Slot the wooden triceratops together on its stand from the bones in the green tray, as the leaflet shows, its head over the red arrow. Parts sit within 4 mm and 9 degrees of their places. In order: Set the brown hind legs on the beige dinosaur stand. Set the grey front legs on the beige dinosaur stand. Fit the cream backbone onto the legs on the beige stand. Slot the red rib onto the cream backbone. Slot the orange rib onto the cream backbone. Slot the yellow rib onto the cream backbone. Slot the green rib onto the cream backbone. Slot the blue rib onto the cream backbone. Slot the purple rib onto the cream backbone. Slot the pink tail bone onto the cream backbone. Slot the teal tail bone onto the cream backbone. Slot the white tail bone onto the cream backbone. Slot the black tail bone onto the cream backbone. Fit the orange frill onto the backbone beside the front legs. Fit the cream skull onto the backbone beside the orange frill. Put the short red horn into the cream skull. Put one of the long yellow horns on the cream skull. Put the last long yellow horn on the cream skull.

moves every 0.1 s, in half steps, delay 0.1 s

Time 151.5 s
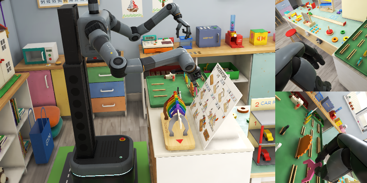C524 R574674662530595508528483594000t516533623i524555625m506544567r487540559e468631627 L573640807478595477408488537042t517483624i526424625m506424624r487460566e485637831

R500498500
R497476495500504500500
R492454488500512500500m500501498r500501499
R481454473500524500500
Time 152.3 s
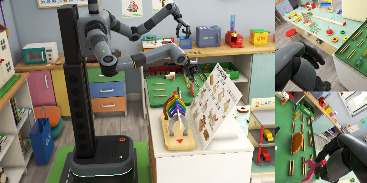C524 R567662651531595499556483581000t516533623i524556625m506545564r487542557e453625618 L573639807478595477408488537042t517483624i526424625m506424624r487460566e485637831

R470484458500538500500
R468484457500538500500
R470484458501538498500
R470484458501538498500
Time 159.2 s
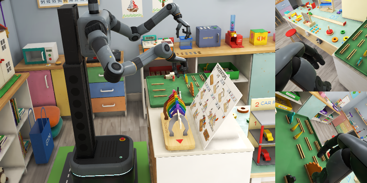C524 R559671701521598493577488562022t516520623i526573625m506544574r487540566e464639630 L573640807478595477408488537042t517483624i526424625m506424624r487460566e485637831

R526516604502466501500
R526514604503466503500
R525514603503466503500
R525514603504468501500
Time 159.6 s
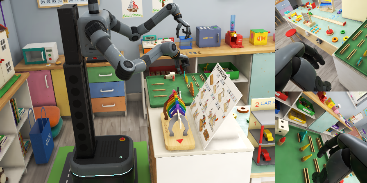C524 R564674724520598499559489580022t516520623i526573625m506544574r487540566e478640642 L573640807478595477408488537042t517483624i526424625m506424624r487460566e485637831

R526516604504468501500
R526516602503468503500
R524514595503470503500
R520512578503474500500
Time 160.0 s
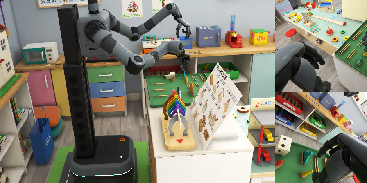C524 R570677746518598505539489591022t516520623i526573625m506544574r487540566e491637657 L573640807478595477408488537042t517483624i526424625m506424624r487460566e485637831

R516508558503480500500
R508504531
R502502510
hold
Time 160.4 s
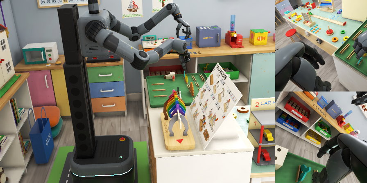C524 R571678755517598507531488594022t516520623i526573625m506544574r487540566e495635665 L573640807478595477408488537042t517483624i526424625m506424624r487460566e485637831

hold
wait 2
R501502498
hold
R501502498
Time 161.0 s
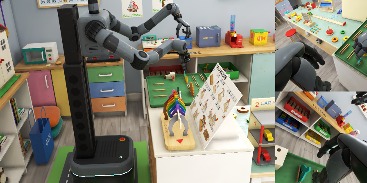C524 R572678755517598508531487594022t516520623i526573625m506544574r487540566e495636664 L573640807478595477408488537042t517483624i526424625m506424624r487460566e485637831

hold
hold
R500520500t501503500i500498500
R499536502500498500500t501505500i500496500
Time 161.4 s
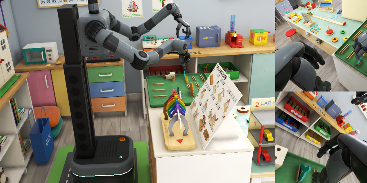C524 R572680754517598508531487594021t516520623i526573625m506544574r487540566e495636665 L573640807478595477408488537042t517483624i526424625m506424624r487460566e485637831

R499542502
R500538500i500496500
R500530500t500503500i500496500
R500520500i500496500
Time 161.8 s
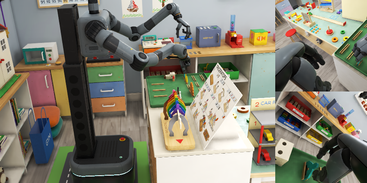C524 R572687755517598508530488595015t517525623i525568625m506544574r487540566e494638666 L573640807478595477408488537042t517483624i526424625m506424624r487460566e485637831

Rt500503500i500496500
Rt500503500i500496500
Ri500496500
Rt500503500i500496500
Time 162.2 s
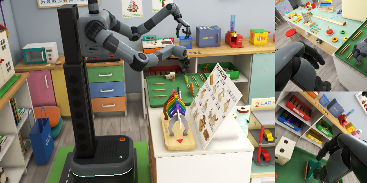C524 R572688755517598508530487595009t517528623i525563625m506544574r487540566e493638667 L573640807478595477408488537042t517483624i526424625m506424624r487460566e485637831

Rt500503500i500496500
Ri500496500
R500490500t499503500i499495500
R500476500t499503500i499495500
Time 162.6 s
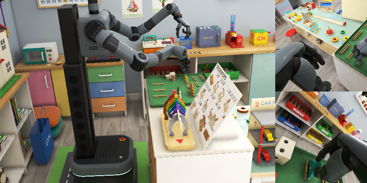C524 R572687755517598508530487595003t517531623i524558625m506544574r487540566e493638666 L573640807478595477408488537042t517483624i526424625m506424624r487460566e485637831

R500462500t500503500i500495500
R500456500t501501500i500498499
R500458500t501505498i499494497m500500499r500500499
R500466500t501509497i499491496m500500497r500500497
